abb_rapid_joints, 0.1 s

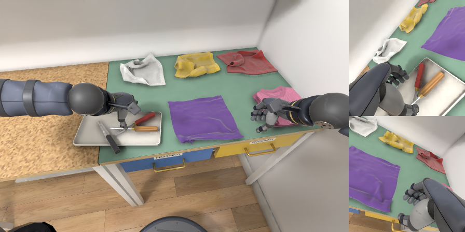R joints 75 73 -85 129 -127 58 -115, 470 -238 892, -1 17 -99, 100 6 0, 30, tips 15 24 124, 21 69 125, 4 69 126, -12 70 122, -28 72 109. L joints 98 59 -113 131 45 -62 77, 468 192 876, 0 0 -100, -99 15 0, 60, tips 15 -9 124, 21 -84 125, 4 -84 126, -13 -85 122, -27 -86 109. Torso joints 639. Base. Head 5 52. Camera 125 6 1343, 61 5 -79, 9 -100 0
T_ROB_R: MoveAbsJ [74.7,73.5,-84.9,129.2,-127.2,57.6,-115.0], vmax, fine, tool0;
T_ROB_R: g_MoveTo 30.4;
T_ROB_R: Set_thumb [14.8,24.1,124.1];
T_ROB_R: Set_index [21.3,69.5,125.2];
T_ROB_R: Set_middle [4.0,69.4,125.6];
T_ROB_R: Set_ring [-12.0,70.0,121.7];
T_ROB_R: Set_little [-28.0,71.8,109.1];
T_ROB_L: MoveAbsJ [97.5,59.3,-113.2,130.5,44.7,-61.9,77.3], vmax, fine, tool0;
T_ROB_L: g_MoveTo 60.4;
T_ROB_L: Set_thumb [15.0,-8.9,124.5];
T_ROB_L: Set_index [21.2,-84.4,125.3];
T_ROB_L: Set_middle [3.7,-84.2,125.7];
T_ROB_L: Set_ring [-12.5,-84.7,121.5];
T_ROB_L: Set_little [-27.0,-86.4,108.8];
Set_torso [638.7];
Set_base [0.0,0.0,0.0];
Set_head [4.9,51.9];

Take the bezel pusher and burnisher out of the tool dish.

T_ROB_R: MoveAbsJ [74.7,73.5,-85.0,129.0,-127.1,57.4,-115.2], vmax, fine, tool0;
T_ROB_R: Set_thumb [14.8,24.2,124.1];
T_ROB_R: Set_index [21.6,69.8,125.8];
T_ROB_R: Set_middle [4.0,69.4,125.5];
T_ROB_R: Set_ring [-12.1,70.1,121.8];
T_ROB_R: Set_little [-28.0,71.9,109.0];
T_ROB_L: MoveAbsJ [97.3,56.7,-114.0,129.9,42.9,-63.8,82.1], vmax, fine, tool0;
T_ROB_L: g_MoveTo 66.0;
T_ROB_L: Set_thumb [15.0,-4.9,124.5];
T_ROB_L: Set_index [21.2,-88.4,125.3];
T_ROB_L: Set_middle [3.7,-88.2,125.7];
T_ROB_L: Set_ring [-12.5,-88.7,121.5];
T_ROB_L: Set_little [-28.0,-90.4,108.8];
Set_base [-0.1,0.0,0.0];
